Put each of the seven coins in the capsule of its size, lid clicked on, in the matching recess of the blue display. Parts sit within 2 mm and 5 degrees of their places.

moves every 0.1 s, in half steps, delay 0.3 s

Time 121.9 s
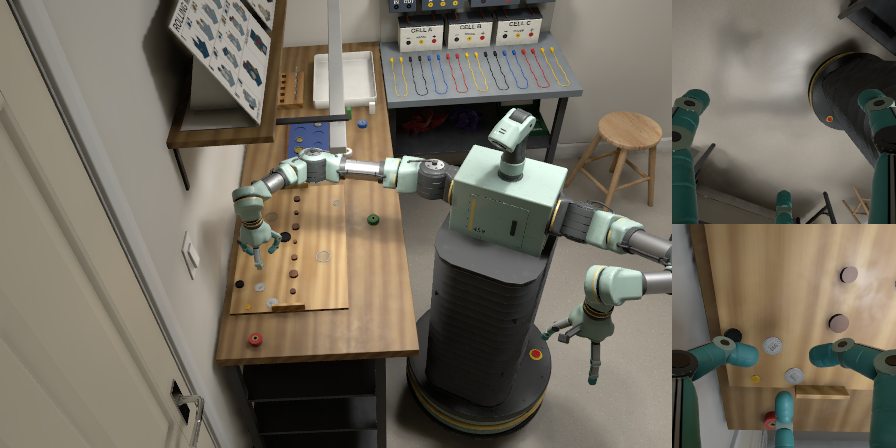C545 R419836551500600500589500454051t500467634i529516634m471517634e461792605 L621812444500600500412500548142t500582647i571459647m429459647e689765460

R503496500
hold
hold
hold
hold
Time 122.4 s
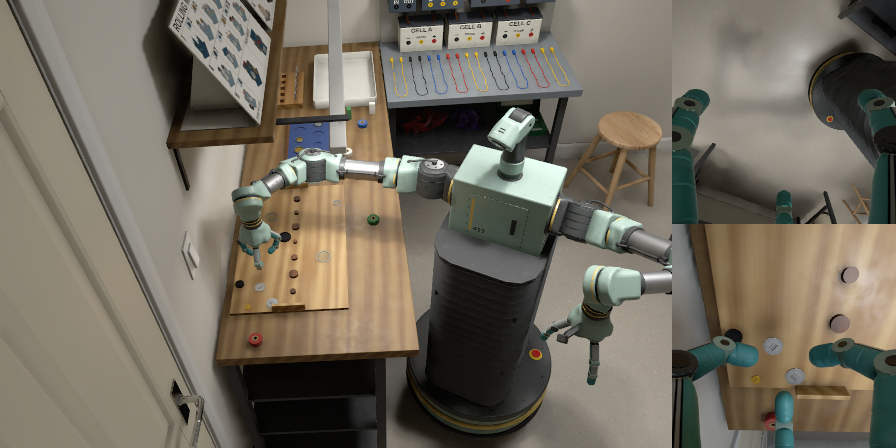C545 R418836551501600500589500454051t500467634i529516634m471517634e461792604 L620812444500600500413500548142t500582647i571459647m429459647e688764460

R495522485500506500500t500501499i499499498m501499498
R488548471500510500500t500502498i498499499m502499499
R482572460500516500500t500505497i495497498m505497498
R481580459499516501500t500500501i499500500m501500500
R487576467499518501500t500502499i496498498m504498498
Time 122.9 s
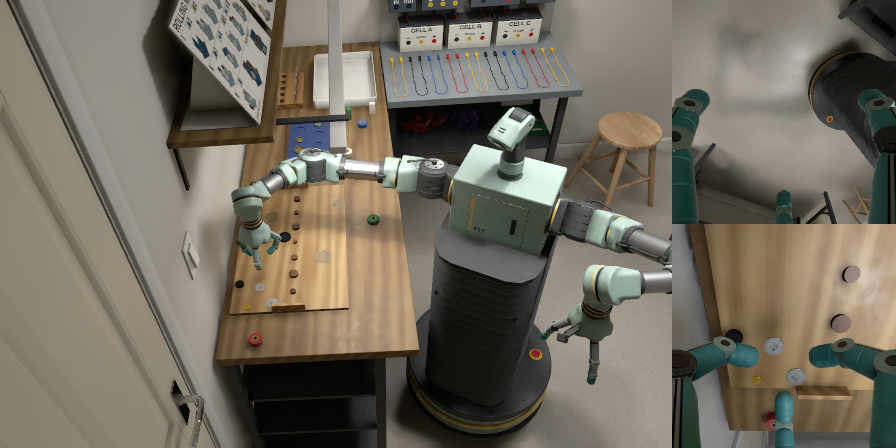C545 R418837550500600500588500453049t500467634i528516633m472516633e461792604 L620812444500600500413500548142t500582647i571459647m429459647e688764460

R492564476499516501500t500501500i499500500m500500501
R497542489499512501500t500501500i497498499m502498499
R500520494499508501500t500504499i495497498m506497498
Rt500500501i501501500m499500500
Rt500499500i503502501
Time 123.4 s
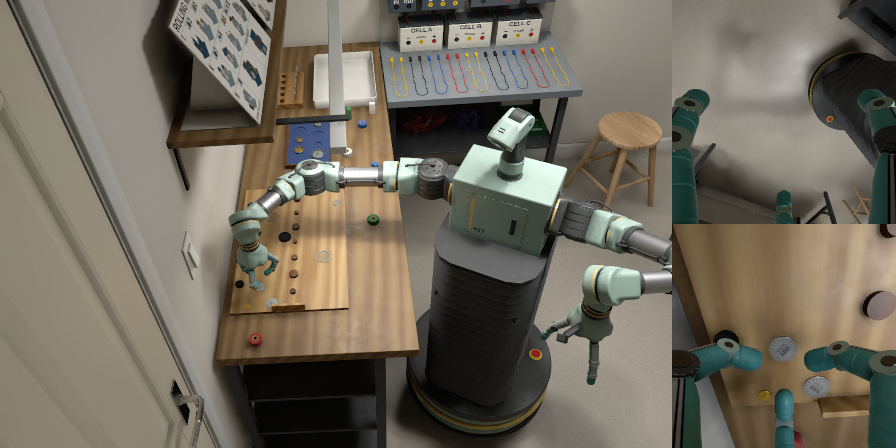C545 R414852543501600500582500443041t500471632i524514632m475514632e460798597 L620812444500600500413500548142t500582647i571459647m429459647e688764460

hold
hold
R503514503
R504530501
R504540501
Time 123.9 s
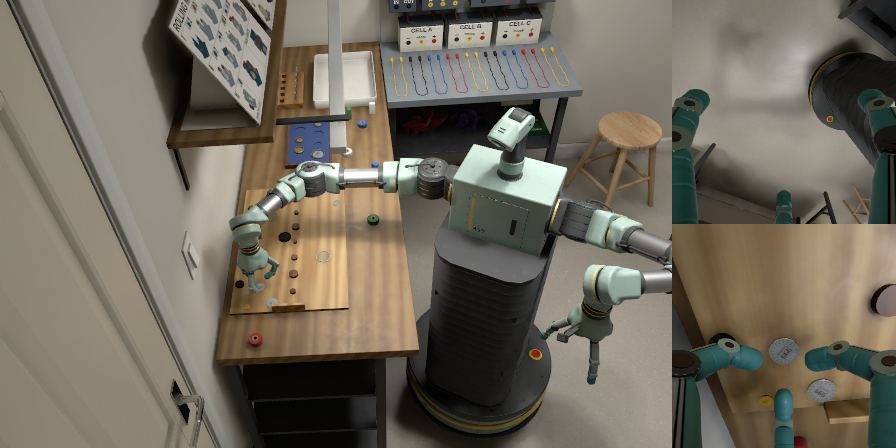C545 R414854542500600500581500441042t500471632i525515632m475514632e460799596 L620812444500600500413500548142t500582647i571459647m429459647e688764460

R503536500
R503526500
R501518501
R501510501
hold
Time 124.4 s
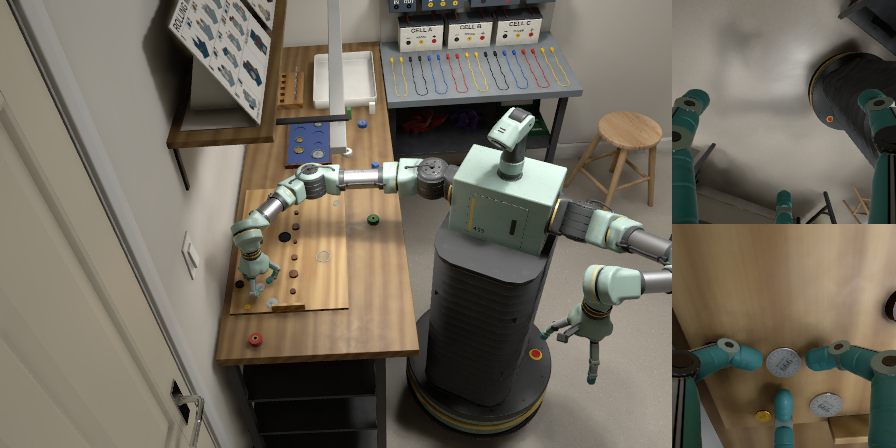C545 R414860542500600500581500441043t500470632i525515632m475514632e460801596 L620812444500600500413500548142t500582647i571459647m429459647e688764460

hold
hold
Rt500506500i496498500m504498500
hold
hold
Rt500503501i496498501m504498501
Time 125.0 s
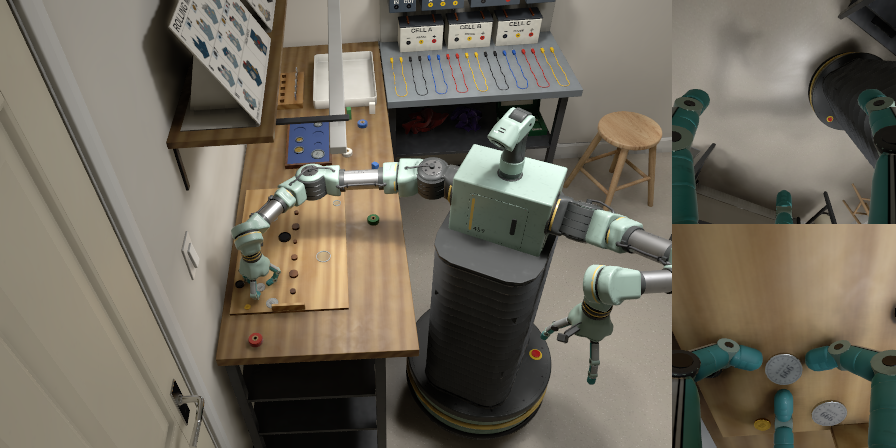C545 R414862542500600500581500441042t500471632i525515632m475514632e460802596 L620812444500600500413500548142t500582647i571459647m429459647e688764460

Ri497498501m504498501
Rt500502500i496497500m504498500
Rt500501500i496497500m504498500
Rt500500499i499499499m501499499
Rt500502499i496498498m504498498
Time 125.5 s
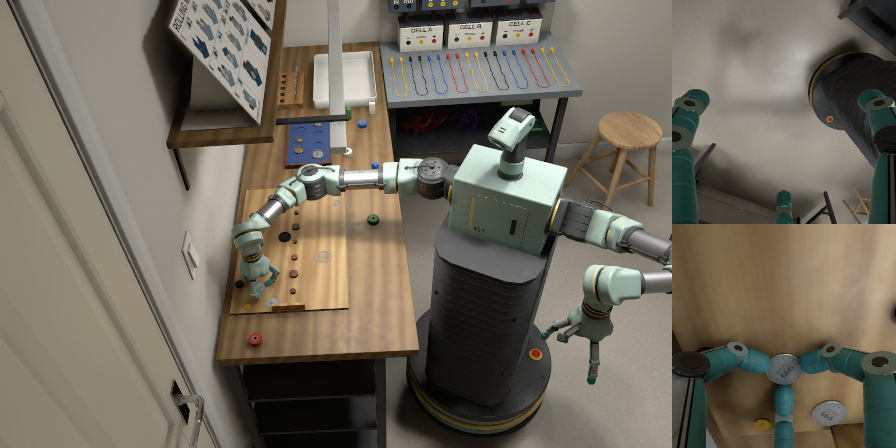C545 R414862542500600500581500441029t500477633i520512633m481511633e460802596 L621812444500600500413500548142t500582647i571459647m429459647e688764460

Rt500503498i495497497m505498497
R501496501
R501488501
R505470507
R507448517m505497497
R516436542
R528438576
R537452608
R543470629
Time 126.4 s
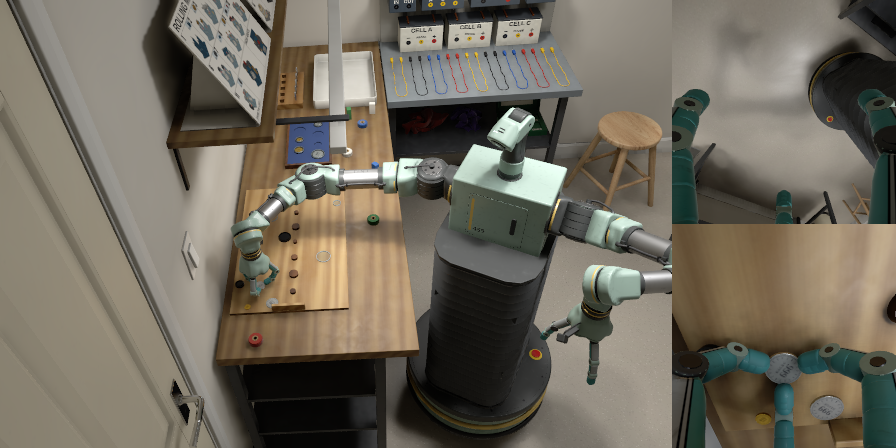C545 R414860543500600500581500441028t500477632i519511632m482510632e460801597 L620812444500600500413500548142t500582647i571459647m429459647e688764460

R546486638
R547494639
R547496639
R547496639
R546498629e561486600
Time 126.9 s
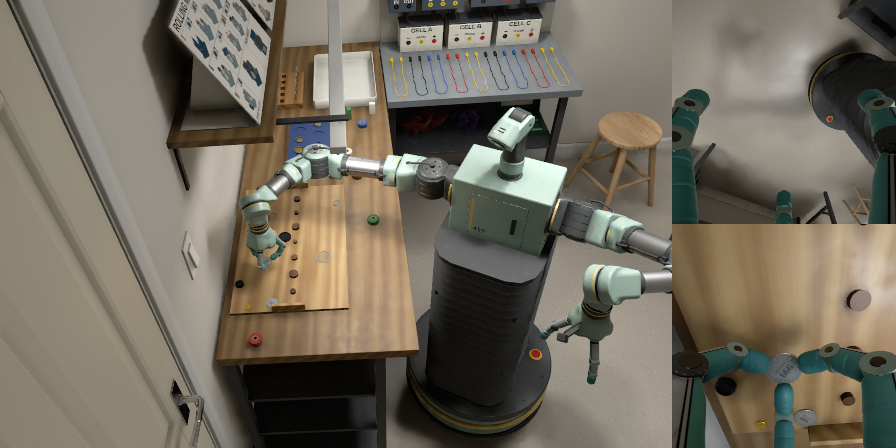C545 R420851563499600500581500441028t500477632i519511632m482510632e465797618 L620812444500600500413500548142t500582647i571459647m429459647e688764460

R539502613e557494583
R529504582
R518504549
hold
hold
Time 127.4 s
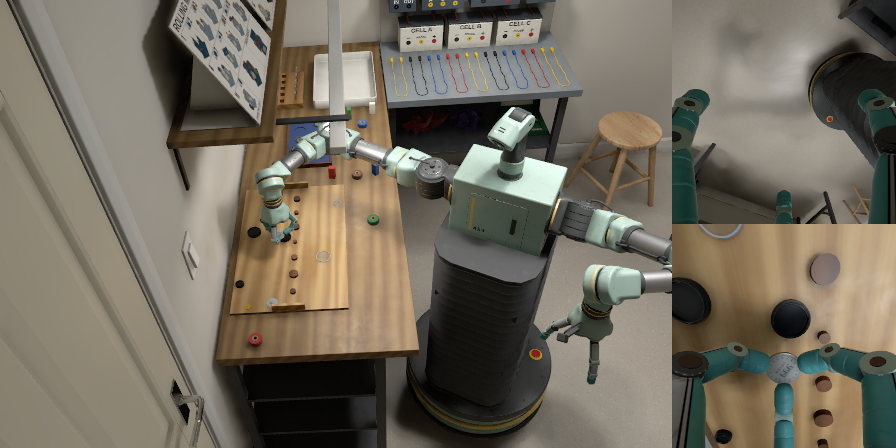C545 R428851587500600500581500441028t500477632i519511632m482510632e477794641 L620812444500600500413500548142t500582647i571459647m429459647e688765460

hold
hold
hold
hold
R503516500
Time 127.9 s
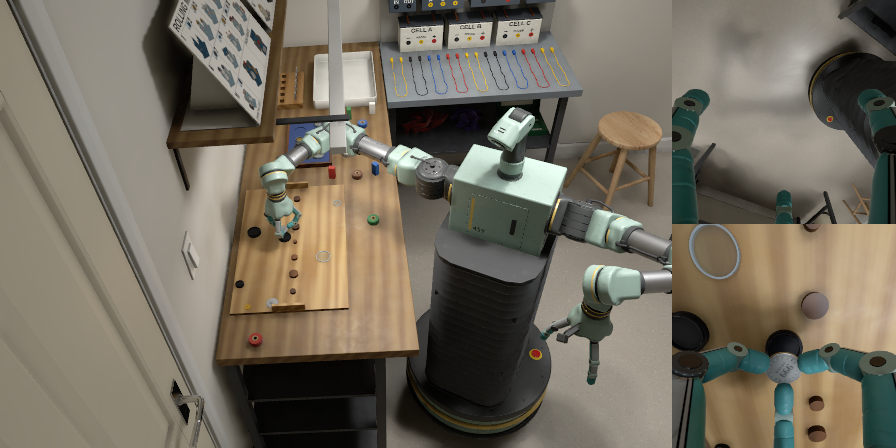C545 R431852595500600500581500442028t500477632i519511632m482510632e480794645 L620812444500600500413500548142t500582647i571459647m429459647e688765460

R503532500i494497497m504496497
R503540500
R501536501
R503526503
R503516503
R504508501
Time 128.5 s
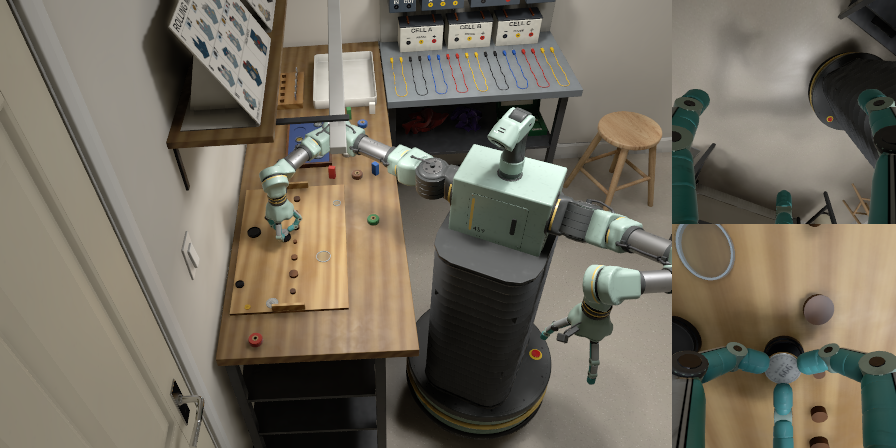C545 R431857595500600500581500441028t500477633i519511632m481510632e480795645 L620812444500600500413500548142t500582647i571459647m429459647e688765460

R503502500
hold
hold
Rt500503499i497498498m504498498
R501496501t500501499i499499499m501499499
Rt500499500i501500500m499500500
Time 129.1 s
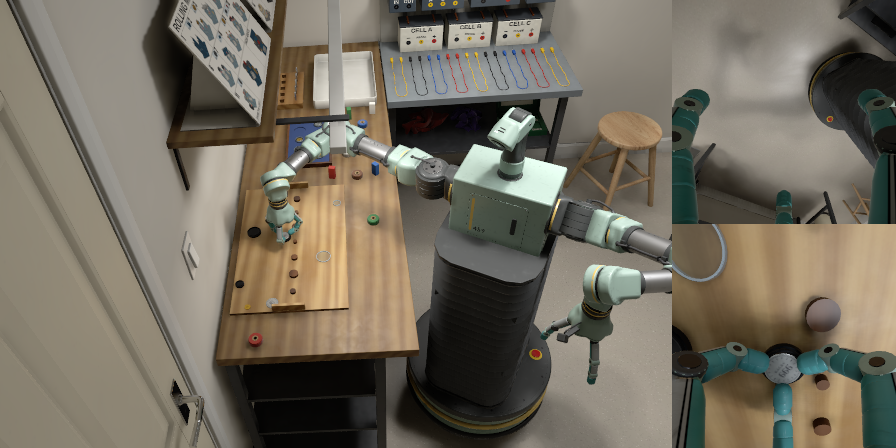C545 R431860595500600500581500441028t500477632i518511632m481509632e480795645 L620812444500600500413500548142t500582647i571459647m429459647e688765460

R501494501t500498500i502501500m498501500
R503492500t500496500i503502500m497502500
R503490500t500492500i507504500m493505500
R503484500i507504500m493505500
R502476504
R496462513i503502500m497502500
R489452528
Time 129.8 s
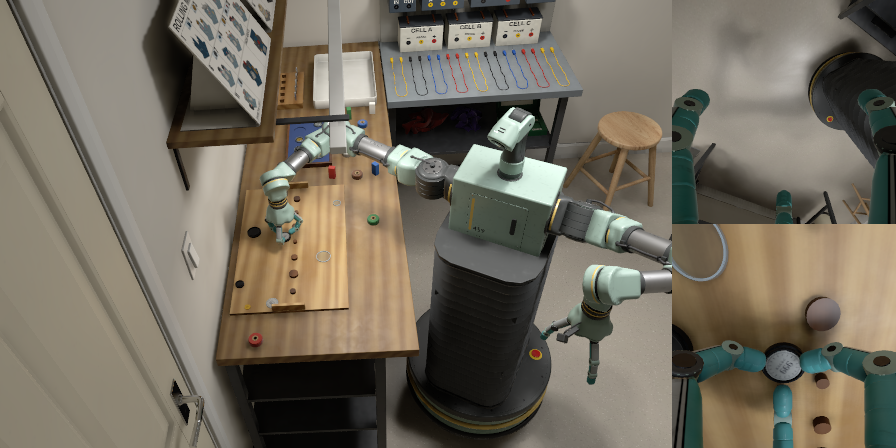C545 R431860595500600500581500441036t500472632i522513632m478512632e480795645 L620812444500600500413500548142t500582647i571459647m429459647e688765460

R473454557
R461466583m500501500e512492513
R452482602e509496511
R449494608e505500507
R456508597503500500500
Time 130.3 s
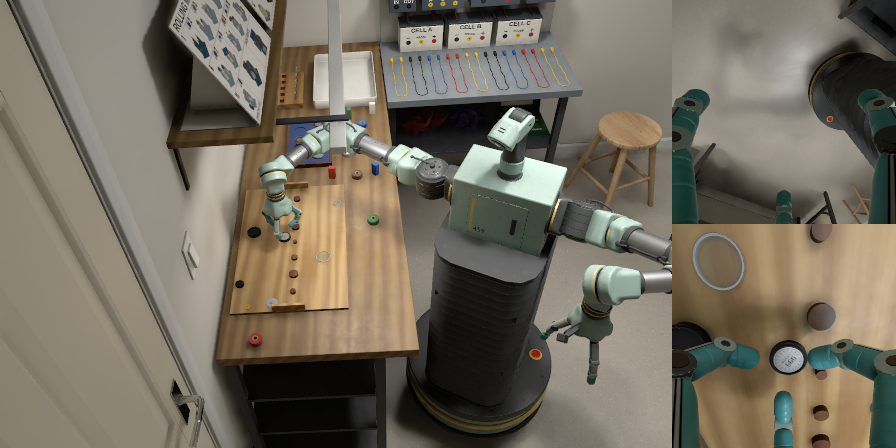C545 R429853598500600500581500442048t500468632i527516632m472515632e481793646 L620812444500600500413500548142t500582647i571459647m429459647e688765460

R466516577
R480516549
hold
hold
hold
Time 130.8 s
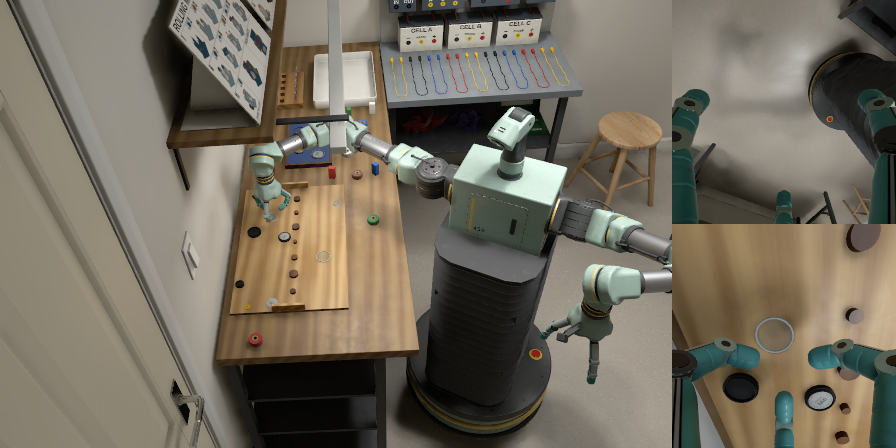C545 R420852616501600500581499441048t500468632i528516632m473516632e483793648 L620812444500600500413500548142t500582647i571459647m429459647e688764460

hold
hold
R501512499
R501528499
R501536499
R503534500
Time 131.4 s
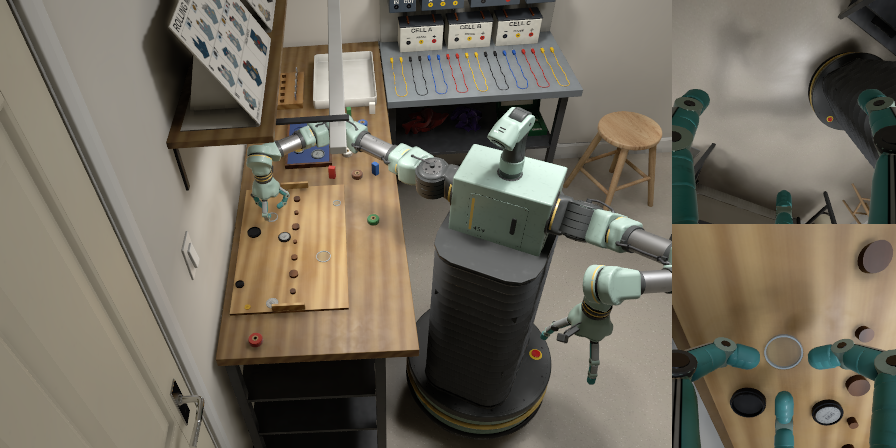C545 R418854620500600501581500441048t500468632i528516632m473516632e483793648 L620812444500600500413500548142t500582647i571459647m429459647e688764460

R503524500
R503516500
hold
hold
hold
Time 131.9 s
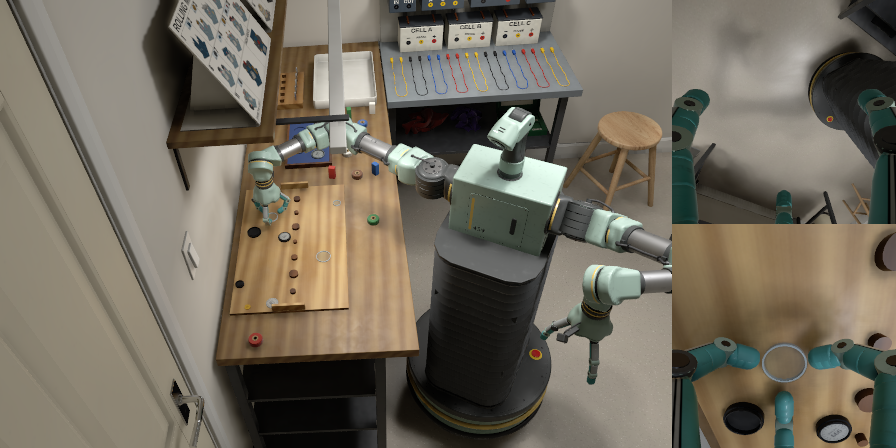C545 R418860620500600501581500442048t500468632i528516632m473516632e482794647 L620812444500600500413500548142t500582647i571459647m429459647e688764460

hold
Rt500504500i497498500m503498500
Ri496498500m504497500
Ri496498500
Rt500505500i496498500m504498500
Rt500506500i496498500m504498500
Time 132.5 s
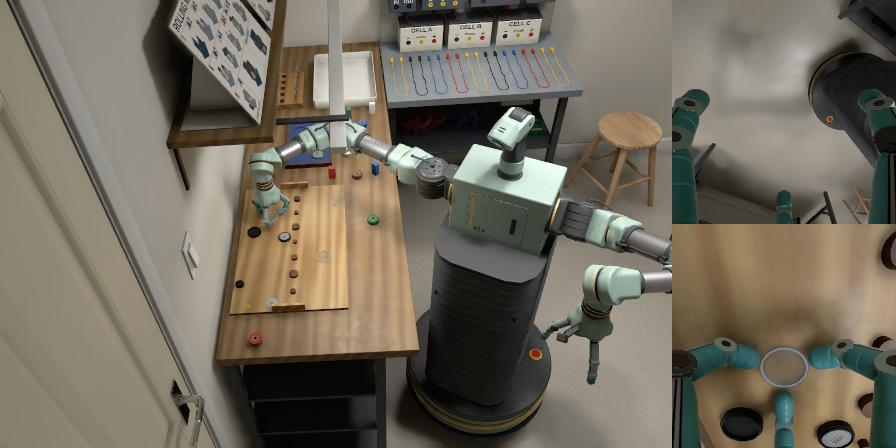C545 R418862620500600501581500442046t500469632i527516632m473516632e482795647 L620812444500600500413500548142t500582647i571459647m429459647e688764460

Rt500500501i500500501m502499500
Rt500501499i497497498m503498498
Rt500502498i495496497m505497497
Rt500504498i494497497
R501496501
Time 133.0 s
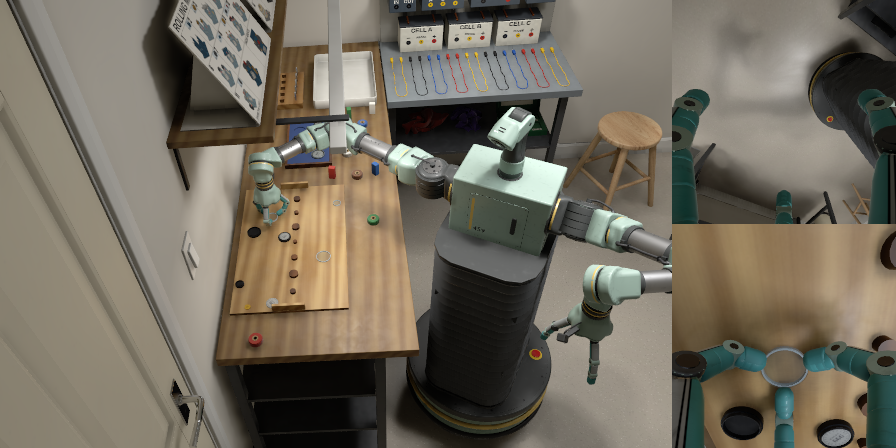C545 R418862620500600501581500442037t500474633i523514633m477514633e482795647 L620812444500600500413500548142t500582647i571459647m429459647e688764460

R501492501i494497497m505497498
R501486501t500505498i493496497m506496498
R503476500m507496497
R507460493t500506497i492495496m508496496
R513446479499500501500
R528446450t500507497i490495495m509495495
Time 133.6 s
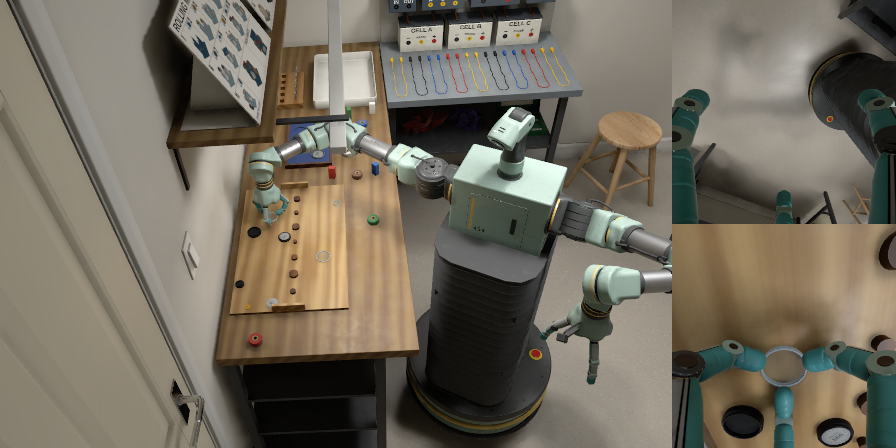C545 R418861620500600501581500442036t500474633i523513633m478513633e482794647 L620812444500600500413500548142t500582647i571459647m429459647e688764460

R541454424e497498497
R551468401e494502492
R555482394e485508484
R553496402499500499500e483510483
R545504420
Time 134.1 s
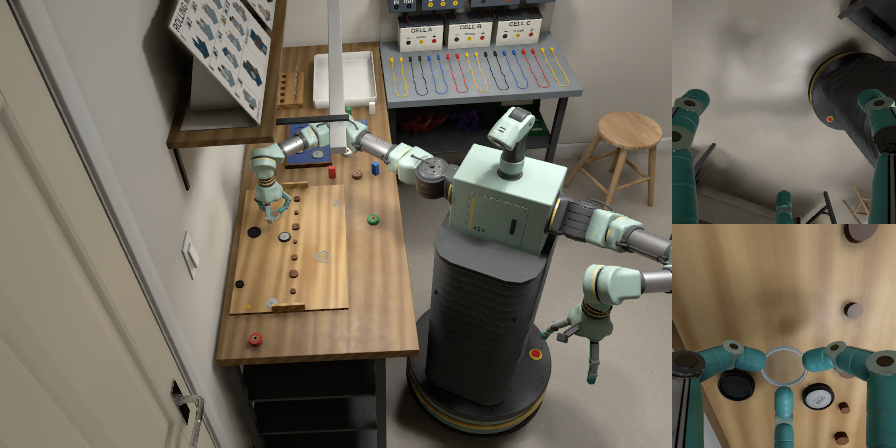C545 R422852612500600500581501441036t500474633i523513633m478513633e483792648 L620812444500600500413500548142t500582647i571459647m429459647e688764460

R530504449
hold
hold
hold
hold
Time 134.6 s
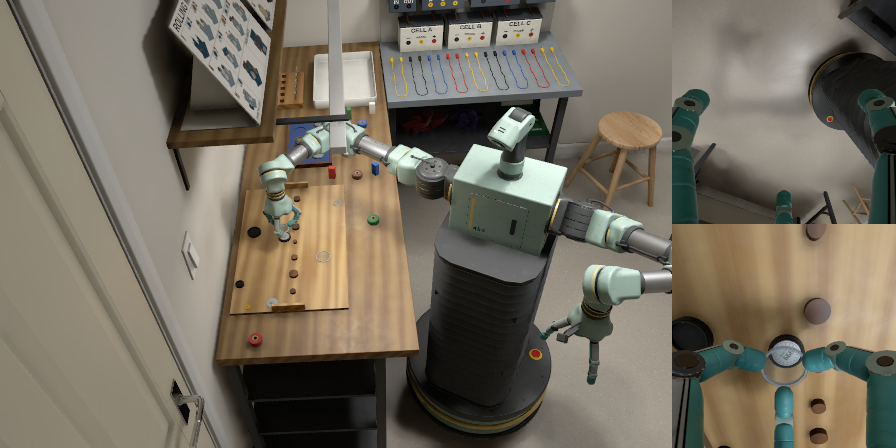C545 R430852596500600500581500441036t500474633i523513633m478513633e481794645 L620812444500600500413500548142t500582647i571459647m429459647e688764460

R503514500
R503530500
R503536500
R501532501
R501522501
R501516501
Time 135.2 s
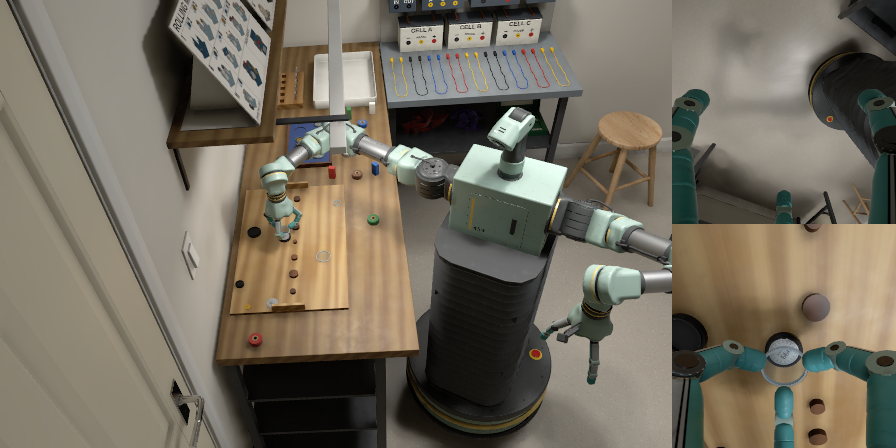C545 R431853595500600500581500441036t500474633i523513633m478513633e480794645 L620812444500600500413500548142t500582647i571459647m429459647e688764460

R503514500
R503514500
R503516500
R503520500
R501520501
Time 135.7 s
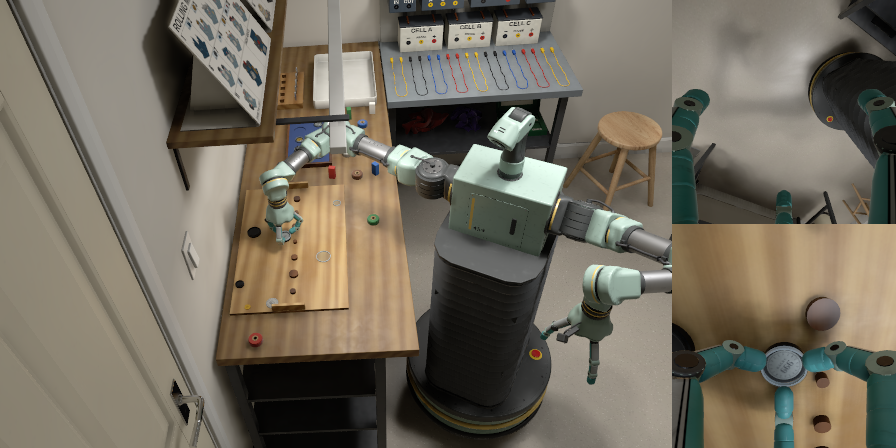C545 R431859595500600500581500441036t500474633i523513633m478513633e480795645 L620812444500600500413500548142t500582647i571459647m429459647e688764460

hold
R501518501
hold
hold
R501506501
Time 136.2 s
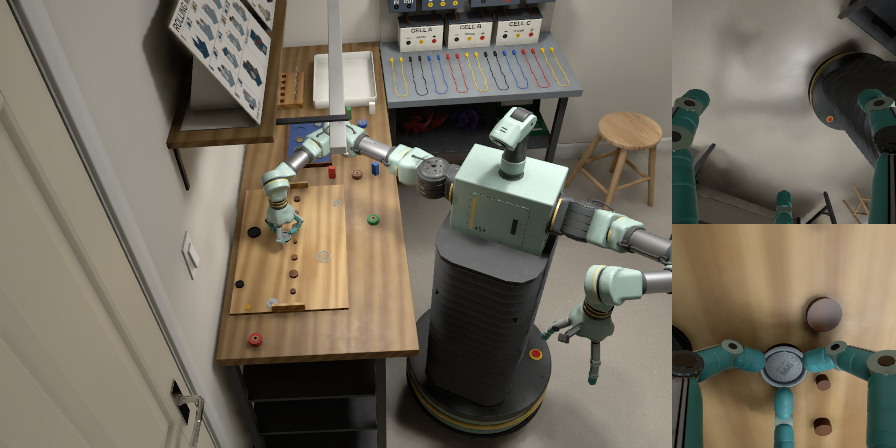C545 R431860595499600499581500441037t500473632i523513632m478513632e480795645 L621812444500600500413500548142t500582647i571459647m429459647e688764460

R501496501
R501490501
R501486501
R503480503
R503470503
R501454501
R499438501
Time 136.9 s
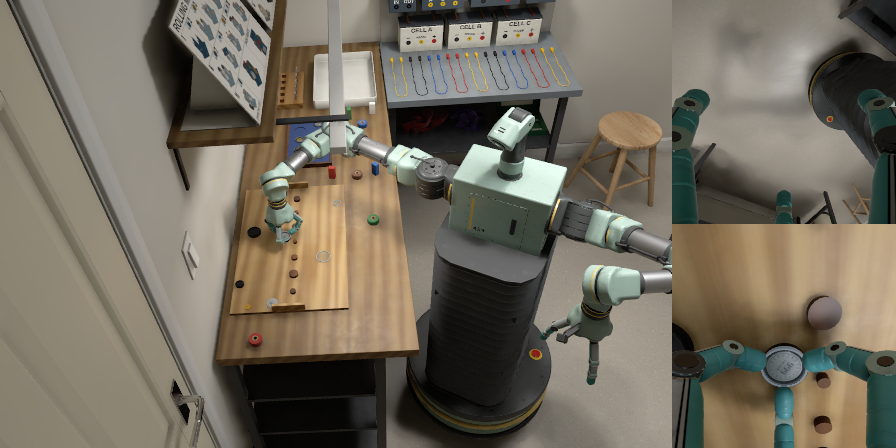C545 R430860595500600500581500441036t500474633i523513633m478513632e480795645 L620812444500600500413500548142t500582647i571459647m429459647e688765460

R490418505500498500500e494492492
R481404510e488488484
R460404518t500507496i490494494m510494495e482490476
R445416526
R435442528
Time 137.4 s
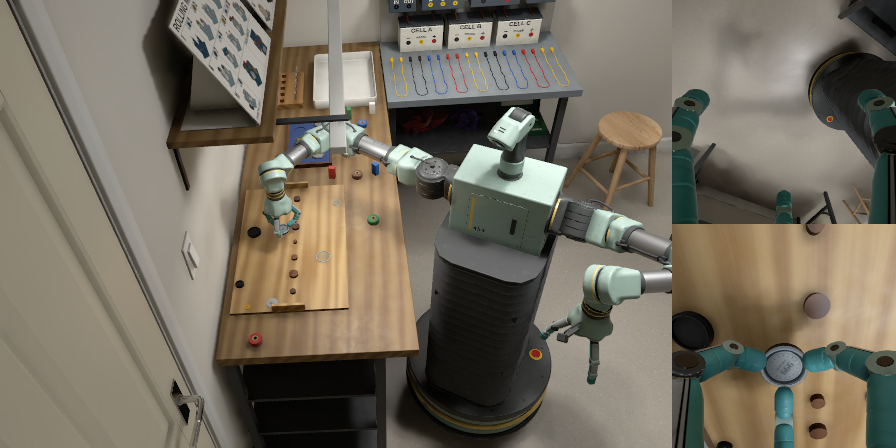C545 R430849595500600500581500442036t500474633i523513633m478513632e480793645 L620812444500600500413500548142t500582647i571459647m429459647e688764460

R439468529
R457486521
hold
R493496505501498501500
hold
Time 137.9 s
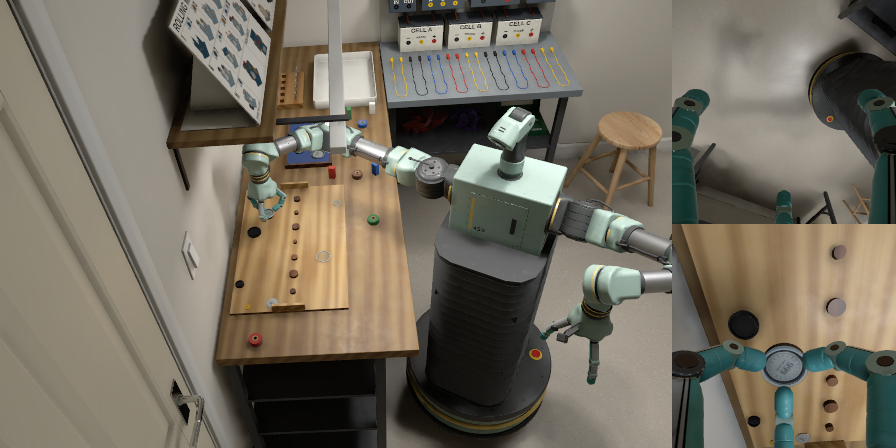C545 R418836600501600499582499442036t500474633i523513633m478513633e476791639 L620812444500600500413500548142t500582647i571459647m429459647e688764460

R501496501
hold
hold
B499499497
B495497487
B488494472
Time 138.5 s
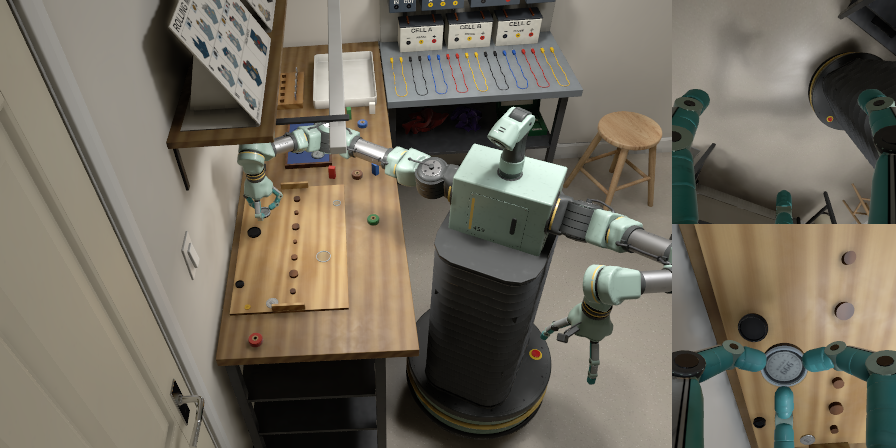C545 R416836601500600500582500443036t500474633i523513633m478513633e475791637 L620812444500600500413500548142t500582647i571459647m429459647e688764460

B482491457
B477489444
B473487434
B470486427
B468485424
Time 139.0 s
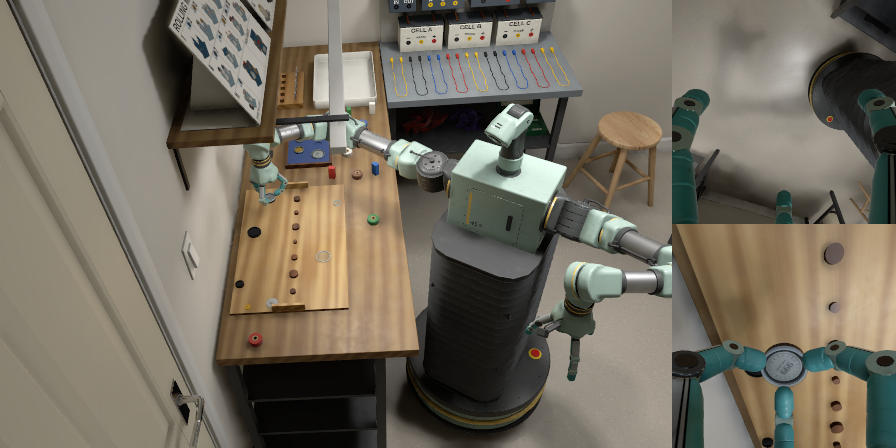C545 R420836623500600501577500436036t500474633i523513633m478513633e480791651 L609812448500600500417500556142t500582647i571459647m429459647e680764459

B468485424
B470486428
B473488434
B477489443
B482491455
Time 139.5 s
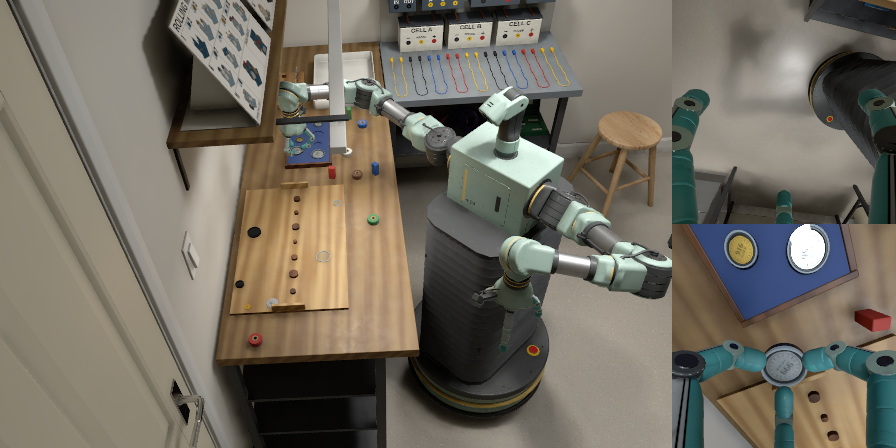C545 R443836687500600500557500418036t500474633i523513633m478513633e507791696 L580812469500600500435500576142t500582647i571459647m429459647e652764459

B488494470
B494497486
hold
hold
hold
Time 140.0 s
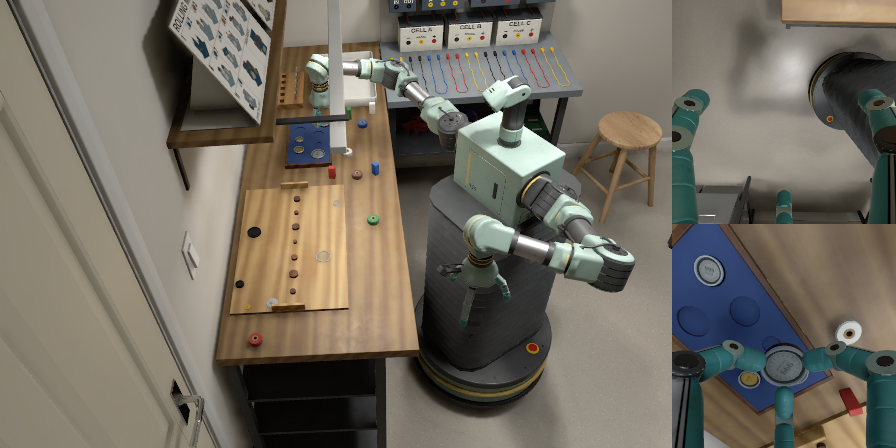C545 R466836722500600500543500410036t500474633i523513633m478513633e533791724 L565812485500600500448500585142t500582647i571459647m429459647e632764464

hold
hold
hold
hold
hold
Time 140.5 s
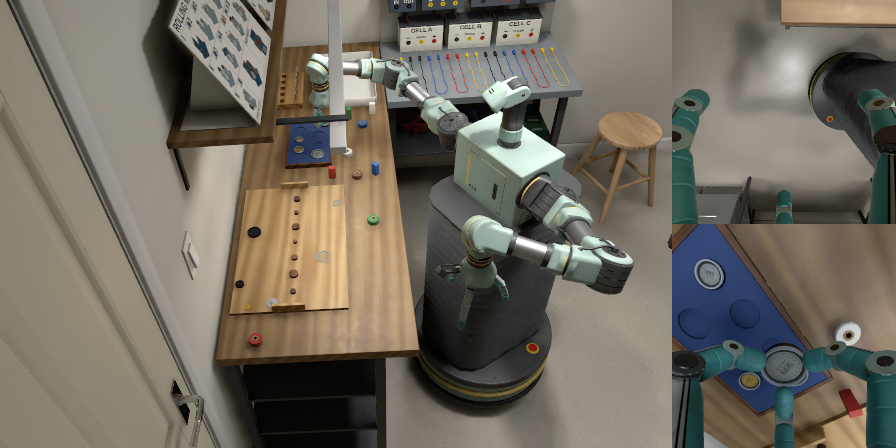C545 R466836722500600500543500410036t500474633i523513633m478513633e534791725 L565812484500600500448500585142t500582647i571459647m429459647e631764464

R488516522
R476536545
R464554564
R461562565
R468562554
